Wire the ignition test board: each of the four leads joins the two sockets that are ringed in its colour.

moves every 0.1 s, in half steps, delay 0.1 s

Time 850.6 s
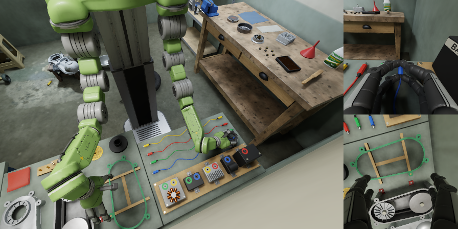C556 R444669260508600495519494402126t518426647i518574647m482574647r482426647e425636333 L598703342583541537541500409000t518504645i518495645m482492647r482508646e520653388

L498470505473494502500
L495458504461492505500
L490452502451490507500
L487448499445486507500
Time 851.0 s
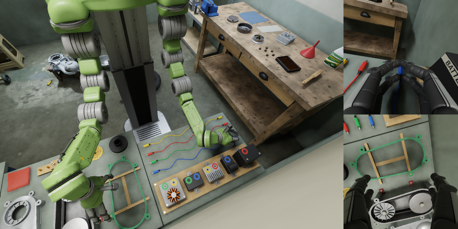C556 R445669260508600495519494402126t518426647i518574647m482574647r482426647e425636333 L597697342581551530545480413000t518503645i518495645m482492646r482509646e519653394

L483448496445482509500
L480452493447480513500
L476456488448480515500
L473460487448478515500
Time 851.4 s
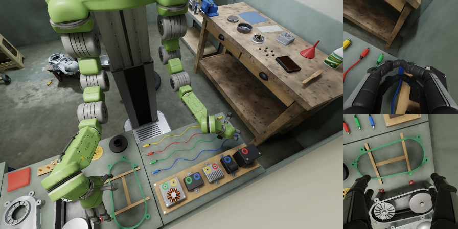C556 R444669260508600495519494402126t518426647i518574647m482574647r482426647e425636333 L593686340573567516558452435000t518503645i518495645m482493646r482509647e517652401

L472464483449476518500
L471468482452474520500
L471472477453472521500
L472476474454472525500
